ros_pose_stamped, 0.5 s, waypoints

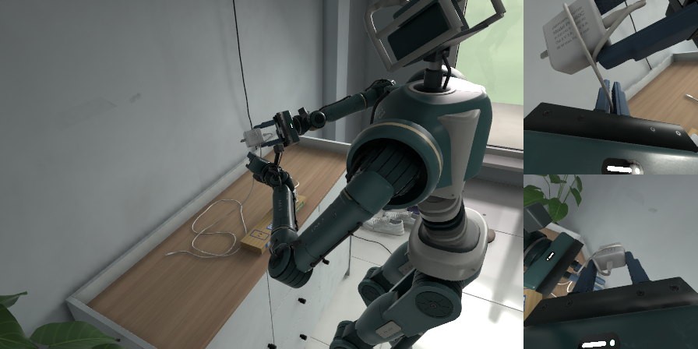R 525 -23 308, 53 85 -1, 53 -32 79, 50. L 558 -13 232, 85 -53 1, -41 -68 -61, 6. Base. Camera -104 895 809, 49 -71 -50, -84 -53 -8
right_pose: {position: {x: 0.5254, y: -0.0229, z: 0.3076}, orientation: {x: -0.409, y: -0.580, z: -0.703, w: 0.036}}
right_gripper: {position: 0.0501}
left_pose: {position: {x: 0.5580, y: -0.0125, z: 0.2319}, orientation: {x: -0.577, y: 0.401, z: -0.711, w: 0.037}}
left_gripper: {position: 0.0065}
base: {forward: 0.0000, left: 0.0000, turn_left: 0.000}

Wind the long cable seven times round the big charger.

right_pose: {position: {x: 0.5257, y: -0.0226, z: 0.3090}, orientation: {x: -0.562, y: -0.434, z: -0.659, w: 0.248}}
right_gripper: {position: 0.0402}
left_pose: {position: {x: 0.5591, y: -0.0116, z: 0.2345}, orientation: {x: -0.576, y: 0.401, z: -0.711, w: 0.037}}
left_gripper: {position: 0.0295}
